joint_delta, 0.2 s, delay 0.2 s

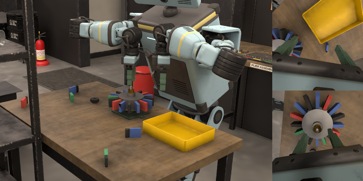R joints 118 18 -87 129 97 -91 -17, 294 -30 159, 0 0 -100, 79 61 0, 58. L joints 114 50 -72 140 105 -101 48, 309 189 205, 0 0 -100, 68 73 0, 110. Torso joints 443. Base. Camera 1363 1268 682, -61 -72 -32, -77 64 2

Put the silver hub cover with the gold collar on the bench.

R478503476506464511501500
